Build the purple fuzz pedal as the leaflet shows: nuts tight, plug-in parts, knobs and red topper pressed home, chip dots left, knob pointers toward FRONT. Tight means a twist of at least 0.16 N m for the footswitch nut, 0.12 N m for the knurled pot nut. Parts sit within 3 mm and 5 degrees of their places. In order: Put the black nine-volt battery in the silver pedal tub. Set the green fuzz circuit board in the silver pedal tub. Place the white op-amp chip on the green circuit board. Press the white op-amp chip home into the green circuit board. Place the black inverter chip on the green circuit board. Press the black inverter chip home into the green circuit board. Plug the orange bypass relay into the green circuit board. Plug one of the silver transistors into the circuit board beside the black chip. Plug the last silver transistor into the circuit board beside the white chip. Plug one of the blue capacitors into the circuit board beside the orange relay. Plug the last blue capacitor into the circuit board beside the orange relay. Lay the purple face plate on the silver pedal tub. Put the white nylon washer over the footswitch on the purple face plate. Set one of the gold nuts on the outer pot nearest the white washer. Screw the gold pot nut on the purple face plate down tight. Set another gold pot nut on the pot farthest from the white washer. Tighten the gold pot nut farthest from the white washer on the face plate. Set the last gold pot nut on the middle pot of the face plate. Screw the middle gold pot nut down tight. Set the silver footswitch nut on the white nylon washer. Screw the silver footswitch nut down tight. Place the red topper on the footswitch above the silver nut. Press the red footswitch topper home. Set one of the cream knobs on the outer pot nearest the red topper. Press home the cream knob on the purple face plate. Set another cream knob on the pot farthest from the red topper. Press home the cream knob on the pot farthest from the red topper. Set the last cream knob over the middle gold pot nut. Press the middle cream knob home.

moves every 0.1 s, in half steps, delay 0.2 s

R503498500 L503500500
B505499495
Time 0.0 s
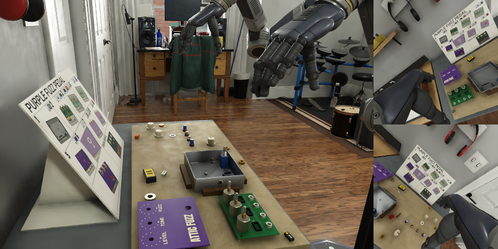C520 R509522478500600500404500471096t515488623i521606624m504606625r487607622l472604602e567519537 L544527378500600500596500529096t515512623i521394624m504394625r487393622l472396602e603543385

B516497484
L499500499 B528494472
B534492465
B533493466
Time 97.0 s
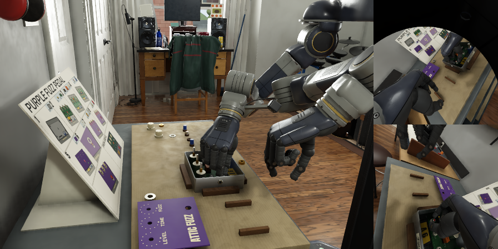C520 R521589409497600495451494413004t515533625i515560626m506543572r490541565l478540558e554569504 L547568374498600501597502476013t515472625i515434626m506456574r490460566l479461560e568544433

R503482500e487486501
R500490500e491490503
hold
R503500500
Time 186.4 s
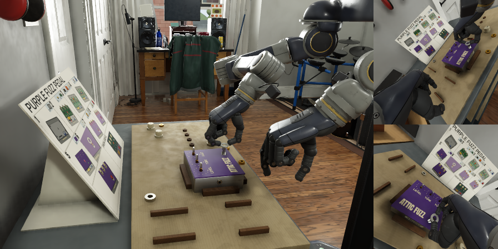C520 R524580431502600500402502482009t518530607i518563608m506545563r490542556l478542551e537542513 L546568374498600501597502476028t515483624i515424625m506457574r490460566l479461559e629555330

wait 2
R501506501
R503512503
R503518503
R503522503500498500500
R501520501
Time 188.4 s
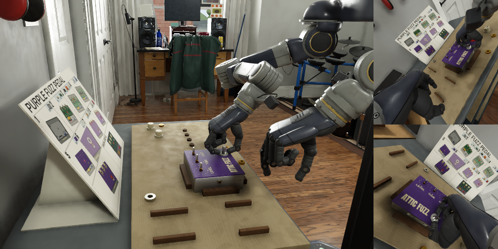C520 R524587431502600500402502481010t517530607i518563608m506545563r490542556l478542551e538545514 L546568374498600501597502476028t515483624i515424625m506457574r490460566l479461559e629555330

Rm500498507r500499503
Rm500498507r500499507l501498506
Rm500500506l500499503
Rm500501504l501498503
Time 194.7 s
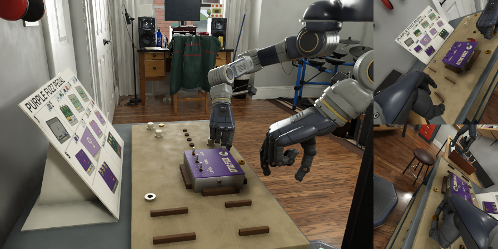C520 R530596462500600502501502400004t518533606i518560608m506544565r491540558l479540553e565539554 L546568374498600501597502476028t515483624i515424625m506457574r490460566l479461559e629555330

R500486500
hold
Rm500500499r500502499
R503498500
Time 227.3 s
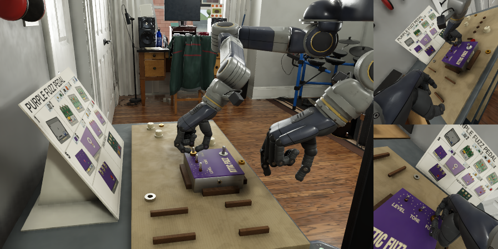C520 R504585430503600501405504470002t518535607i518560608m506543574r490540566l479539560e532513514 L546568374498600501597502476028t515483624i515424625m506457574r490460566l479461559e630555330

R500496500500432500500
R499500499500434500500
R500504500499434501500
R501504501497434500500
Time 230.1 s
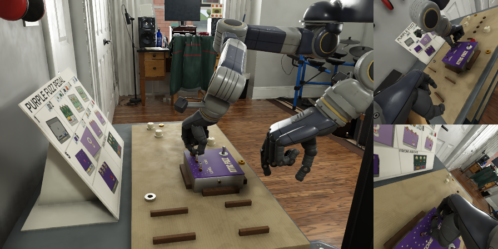C520 R504585430502600498449502586002t519534607i518559608m506543574r490540566l479539560e531512480 L546568374498600501597502476028t515483624i515424625m506457574r490460566l479461559e629556329

R497492503500398500500t500501497i501497497e498462575
R501496501499396501500i501494497e503466581
R501498501499396501500t500503499
R499500501500396500500e512488586
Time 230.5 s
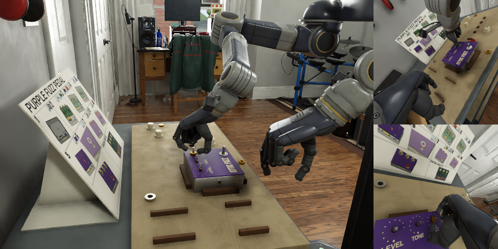C520 R504585430503600500408503539016t518526608i517570609m506543574r490540566l479539560e530505493 L546568374498600501597502476028t515483624i515424625m506457574r490460566l479461559e629555330

R499506501499396499500e516490579
R500508500497408500500t500501500i500499500e516486560
R500506500499426501500e512482533
R500504500500438500500
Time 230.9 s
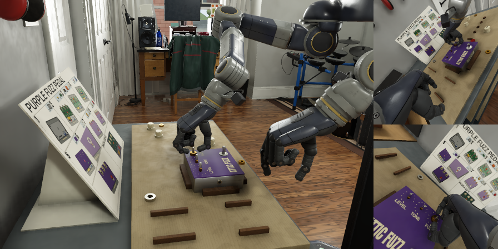C520 R504586430503600502408504462011t518529607i517566608m506543574r490540566l479539560e532501511 L546568374498600501597502476028t515483624i515424625m506457574r490460566l479461559e629555329

R499502499499448499500
R499502501499470501500
R500500503499490501500
Ri500499500
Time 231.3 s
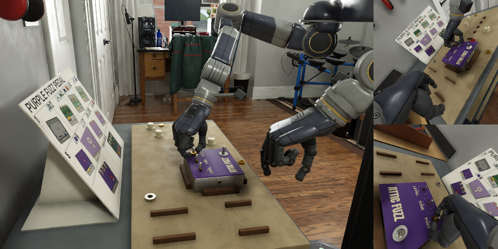C520 R503587429502600503437504423010t518530607i517565608m506543574r490540566l479539560e534499517 L546568374498600501597502476028t515483624i515424625m506457574r490460566l479461559e629555329

R501500501500500500500
hold
Rt500504500i501495500e499496496
R501500501500502500500
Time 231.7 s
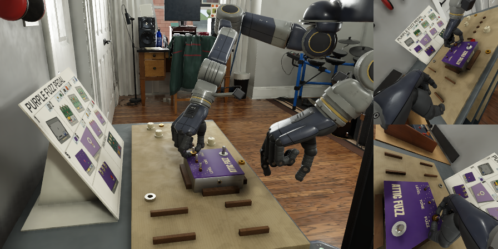C520 R503587430502600502441503420010t518530607i517565608m506543574r490540566l479539560e534500518 L546568374498600501597502476028t515483624i515424625m506457574r490460566l479461559e629555329

R501500501500508500500t500504500i501495500
R503500503500528500500t500498500i500495500
R503500503500548500500t500504497i500494497l500500499
R503500503500558500500t502515492i503486491m501500498r500500497l500500497
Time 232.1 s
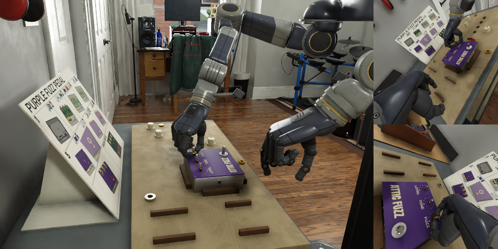C520 R503587430502600502436503423005t518532607i518561608m506543574r490540566l479539560e534499517 L546568374498600501597502476028t515483624i515424625m506457574r490460566l479461559e629555330

R501500504500560500500t503524485i505479484m501500497l501500497e490506467
R503500503500560500500t504525484i503477482m500500497r500500497
R503500500501560501500t505526483i501476482m500500497r500500497l501501497
R503500503501562501500i504475481m500500497e489512449
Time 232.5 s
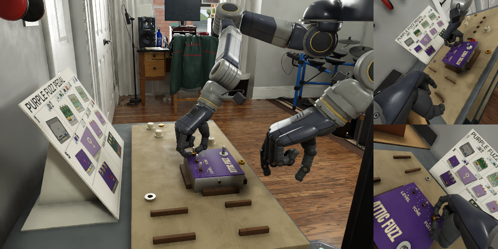C520 R503587430503600501410503456004t516533606i521560608m507543572r490540563l479539557e533499513 L546568374498600501597502476028t515483624i515424625m506457574r490460566l479461559e629555330

R501500504500562500500m500500497r500500497l500500498
R501500504500562500500m500500497r500500497l500500498e494510448
R503500503500554500500
R503500503500532500500m500500497r500501497l500501498
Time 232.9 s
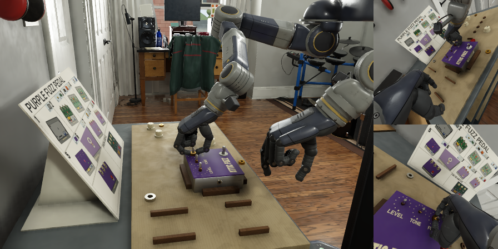C520 R504587430503600500400503501004t516533607i518560609m506543568r490540560l479540554e531502503 L546568374498600501597502476028t515483624i515424625m506457574r490460566l479461559e629555330

hold
R501500504500502500500
Rm500501498r499501499l500501499
Rt505519489i504481488m500501499r500501499
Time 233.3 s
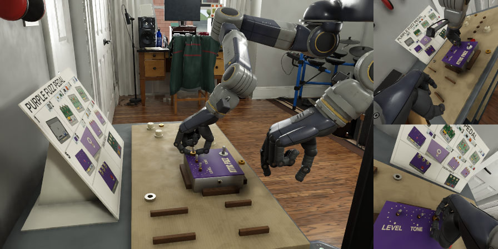C520 R504587430502600499402502521004t516533607i518560609m506543565r490541557l478541552e530503497 L546568374498600501597502476028t515483624i515424625m506457574r490460566l479461559e629555329

Rt501506497i501494497m500500501r501500500
Rt500499500i500501500r500499501l500499501
Rt500497500i500502500
Rt500496500i500504500
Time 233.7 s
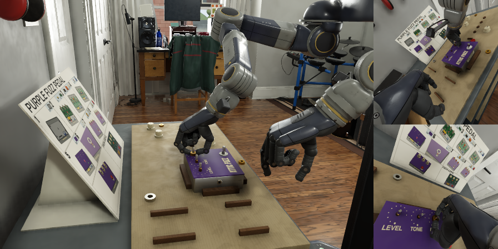C520 R504587430502600500402502522004t516533607i518560609m506544564r491541556l478542551e530503496 L546568374498600501597502476028t515483624i515424625m506457574r490460566l479461559e629555329

Rt500497500
Ri500503500
R501500499
R501500499500490500500t500501500
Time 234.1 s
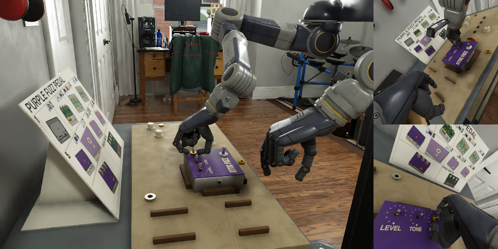C520 R504587430502600500402502522010t516529607i518564608m506543565r490541557l478541552e530503497 L546568374498600501597502476028t515483624i515424625m506457574r490460566l479461559e629555330

R500500500500454500500i500502501e504488535
R499500501500418500500
R500500503499402499500e513484579
R501500501499402499500
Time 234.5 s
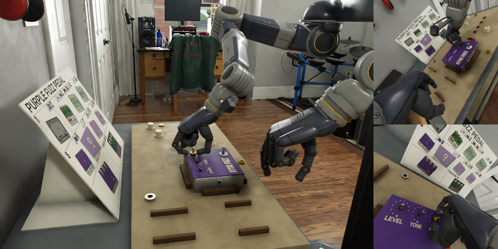C520 R503587430502600501400502498010t516529607i518565608m506543565r490541557l478541552e531502500 L546568374498600501597502476028t515483624i515424625m506457574r490460566l479461559e629555330

R503500500500418500500e514478540
R503500500500436500500i499500501e511474517
R501502499500446500500
R500500500500458500500
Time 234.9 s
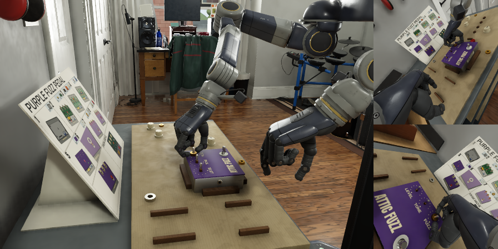C520 R503587430502600502423503437010t516529607i518566608m506543565r490541557l478541552e534498513 L546568374498600501597502476028t515483624i515424625m506457574r490460566l479461559e629555330

R501500501499478499500i500500501
hold
R503500500500498500500
hold
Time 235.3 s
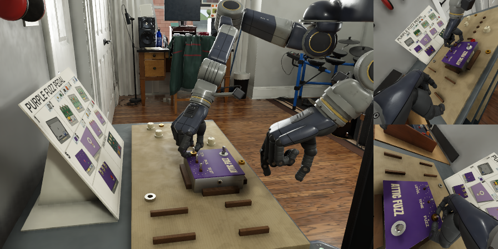C520 R503587430502600502440503420010t516530607i518565609m506543565r490541557l478541552e535497516 L546568374498600501597502476028t515483624i515424625m506457574r490460566l479461559e629555329

hold
R503502500500502500500t502505500i501494500m500500510r500500509l501498507e499494493
R501502499500508500500i501494499e497496489
R503502500500526500500i500494499e496514496
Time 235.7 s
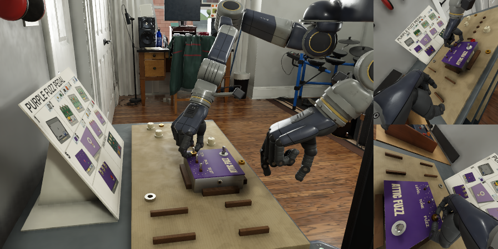C520 R503587430502600502441503420009t516530607i518564609m506543565r490541558l478540552e535497517 L546568374498600501597502476028t515483624i515424625m506457574r490460566l479461559e629555329

R504500501500546500500t501503497i500495497m500501501r500500501
R503500503500558500500t502513492i502487492m500500497r500500498l500501499
R501500501501562501500t504522486i505479485r500500497l501500497
R503498500501562501500t505525484i505477483m500500497r500500497l501501497
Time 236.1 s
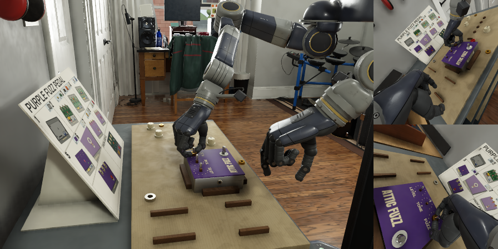C520 R503587430502600502423503436005t516532606i518560608m506544574r490540566l479539559e534498515 L546568374498600501597502476028t515483624i515424625m506457574r490460566l479461559e629555329

R501498501500560500500t507526483i506476483m500500497r500500497e489510457
R501500501499560501500m500500497r500500497l500500498
R501500501501562501500m500500497r500500497l500500498
R503500500501562501500m500500497r500500497l500500498e492512443
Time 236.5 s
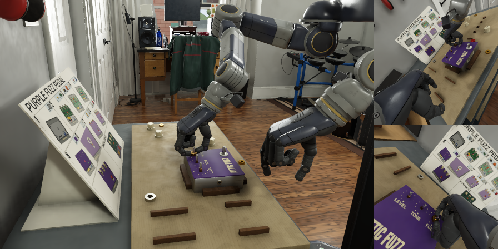C520 R504587430503600501403503477004t513533607i518559608m507543570r490540562l479540556e532501508 L546568374498600501597502476028t515483624i515424625m506457574r490460566l479461559e629555329

R503500500500558500500
R501500501500536500500m500500497r500501497l500501498
hold
R501502501t510526481m500501498
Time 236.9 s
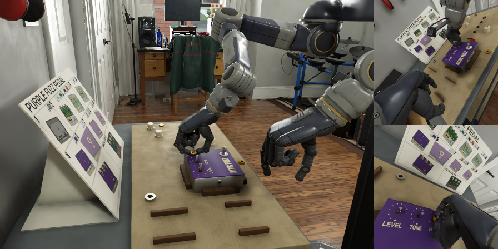C520 R504587430502600499402502519003t512534607i518559608m507543566r490540559l479540553e530503498 L546568374498600501597502476028t515483624i515424625m506457574r490460566l479461559e629555330

Rm500501498r499501499l500501499
Rt508520487i504481488m500501499
Rt502508497i501493497m500499500r500501500
Rt500499500i500501500m500499501r501499500l500499501
Rt500497500i500502500
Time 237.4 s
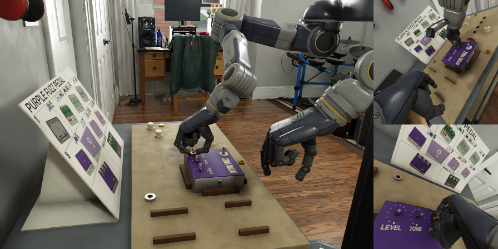C520 R504587430502600500402502521004t512534607i518559608m507545563r490542556l478541551e530504496 L546568374498600501597502476028t515483624i515424625m506457574r490460566l479461559e629555330

Rt500496500i500504500
Rt500496500i499504500
Rt500497500
Rt500499500i499503500
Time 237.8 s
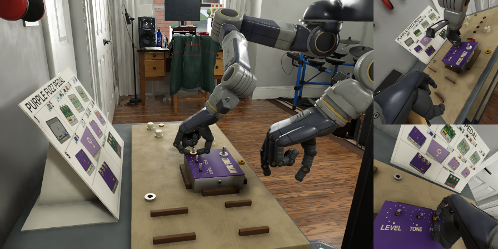C520 R504587430502600500402502521008t512530607i518562608m507544564r491541557l478540552e530504496 L546568374498600501597502476028t515483624i515424625m506457574r490460566l479461559e629555330

R501498501500494500500
R500498503500458500500e504488533
R499500501500420500500m500500501r500500501
R500500503499402499500t501500500m500500502l501500501e513482579
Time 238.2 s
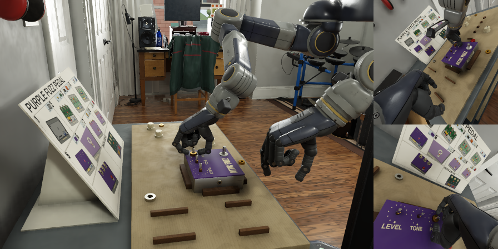C520 R504587429502600500401502515011t512528607i517565608m507544564r491541557l478540552e530504497 L546568374498600501597502476028t515483624i515424625m506457574r490460566l479461559e629555330

R501498501499402499500i500500501r500500501
R501500501500418500500e514480545
R501500501500434500500e511476523
R501500501500442500500
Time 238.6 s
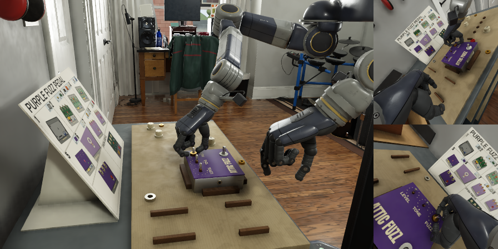C520 R503587429503600502415503448011t512528607i517565608m507544566r491541558l479540553e533500511 L546568374498600501597502476028t515483624i515424625m506457574r490460566l479461559e629555330

R500500500497456500500
R500500500499478501500e501504507
R501500501500492500500
hold
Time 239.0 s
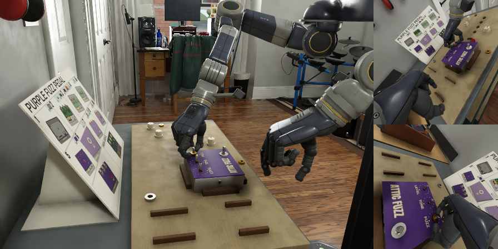C520 R503587429502600502439503420011t512528607i518565608m507544566r491541558l479540553e534497516 L546568374498600501597502476028t515483624i515424625m506457574r490460566l479461559e629555330

hold
hold
R501500501500502500500t505505499i501495500m500500508r499499508l500499507
R503500500500508500500
R504500501500526500500t504504500i501495500e496512496
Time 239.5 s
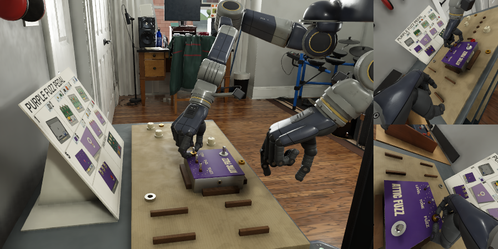C520 R503587429502600502441503419011t512528607i518565608m507544566r491541558l479540553e534497516 L546568374498600501597502476028t515483624i515424625m506457574r490460566l479461559e629555329

R503500503500546500500t502498500i500499500
R503500503500558500500t502508496i502491495m500500499r500501499l500500499
R501500501501560501500t502518489i503482488m500500497r500500497l501500497
R503498500501560501500t503525485i504478484r500500497
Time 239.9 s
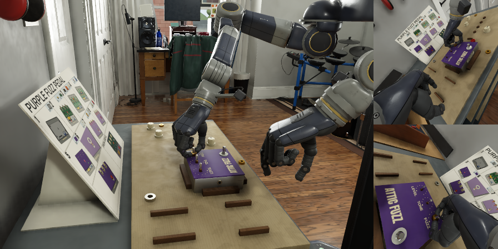C520 R503587429502600502427503432006t517531607i519561608m507544574r490540566l478539560e534499515 L546568374498600501597502476028t515483624i515424625m506457574r490460566l479461559e629555330

R501498501500562500500t504524485m500500497r500500497l501501497e489510457
R501498501499562501500t506526483i504476482m500500497r500500497
R500500503501562501500m500500497r500500497l500500498e491512448
R501500501500562500500m500500497r500500497l500500498
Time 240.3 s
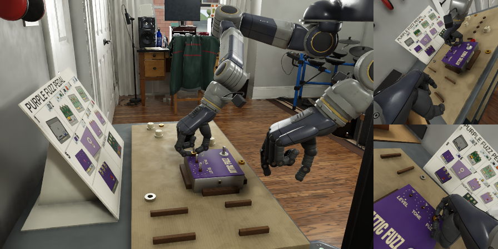C520 R504587429503600501404503471004t513533606i519560608m507544570r490540562l479540557e532501508 L546568374498600501597502476028t515483624i515424625m506457574r490460566l479461559e629555330

R501502501500558500500e495512449
R503502500500536500500t510526481m500500497r500501497l500501498
hold
Ri505477483m500500497l500501498
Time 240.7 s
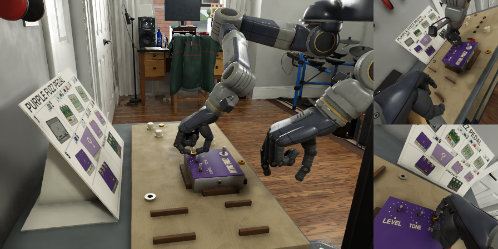C520 R504587430502600500401502516003t511533607i519559608m507544567r490540559l479540554e530504498 L546568374498600501597502476028t515483624i515424625m506457574r490460566l479461559e629555330

R501502501
Rt509521486i503481488m500501499r500501499
Rt503508496i501493496m500500501r500501500
Rt500499500i500501500r500500501l500500501
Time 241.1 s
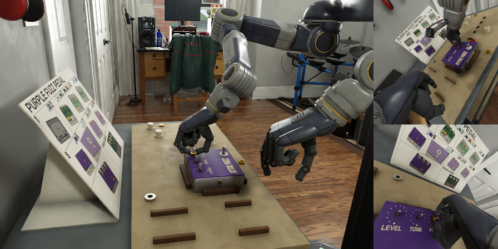C520 R504587429502600500402502521003t511533607i519559608m507544563r490541557l478541552e530504496 L546568374498600501597502476028t515483624i515424625m506457574r490460566l479461559e629555330

Rt500497500i500502500
Rt500496500i500504500
Rt500495500i500505500
Rt503495500i499505500m500500505r500499503l501498503
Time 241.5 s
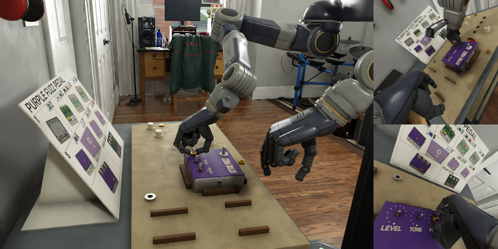C520 R504587430502600500402502521005t510532607i519560608m507544564r490541557l478541552e530504496 L546568374498600501597502476028t515483624i515424625m506457574r490460566l479461559e629555330

Rt505498500m500500506r500498503l500499503
Rt505500500m500500506r500499505
R501496501m500500505r500500504l500500502
R501492501t502501499r500501503
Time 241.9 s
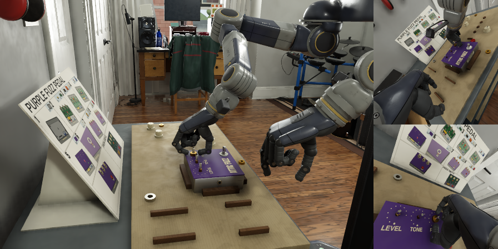C520 R504587429502600500402502521013t513527607i518566608m507543568r490540560l478540555e530504496 L546568374498600501597502476028t515483624i515424625m506457574r490460566l479461559e629555330

R501486501m500500502r500501503l501500502
R503480503r500500502
R503476503t501500500m500500501l500500502
R501476501
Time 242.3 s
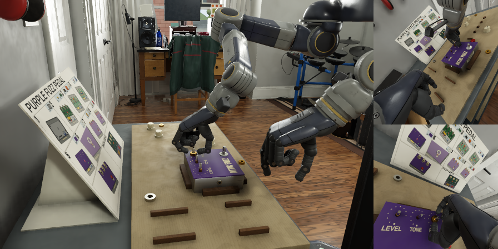C520 R504586429502600500402502521012t517528606i518566608m507543573r490540564l478540557e530503496 L546568374498600501597502476028t515483624i515424625m506457574r490460566l479461559e629555330

R501484501
Rl501499501
hold
hold
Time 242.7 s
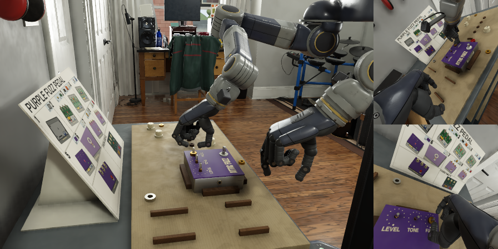C520 R504581429502600500402502521012t517528606i518566608m507543574r490540566l478540559e531501497 L546568374498600501597502476028t515483624i515424625m506457574r490460566l479461559e629555330

R513486504500504500500t500498500i499502500
R528474509500508500500e504478501
R558480516500512500500e504480499
R583492522500518500500e501490493
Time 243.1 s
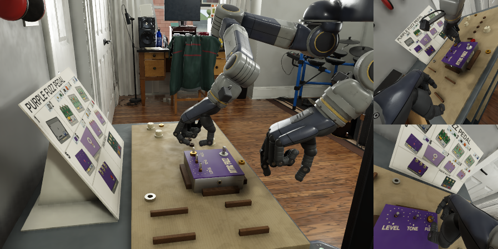C520 R506579430502600500403502523014t517527606i517567608m507543574r490540566l479539560e531501497 L546568374498600501597502476028t515483624i515424625m506457574r490460566l479461559e629555330

R594500525500522500500e500498486
R594506525500524500500e499506479
R590520524500522500500e496518473
R583532522501520499500e495528469
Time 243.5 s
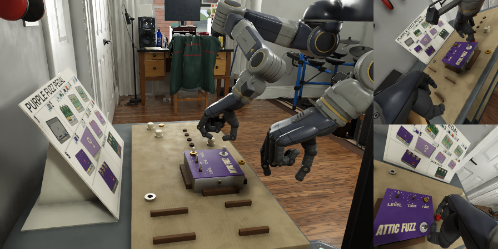C520 R523578435502600499407502537015t517526606i517568608m507543574r490540566l479539560e531497496 L546568374498600501597502476028t515483624i515424625m506457574r490460566l479461559e629555330

R561548516501514499500e495536469
R537556509500508500500e495540474
R517546506e496532487
R506532503e499522493
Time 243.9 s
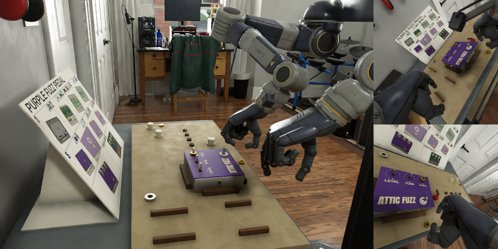C520 R538586439502600499412502548015t517526606i517568608m507543574r490540566l479539560e531503490 L546568374498600501597502476028t515483624i515424625m506457574r490460566l479461559e629555329

R501516501e499508499
hold
hold
hold
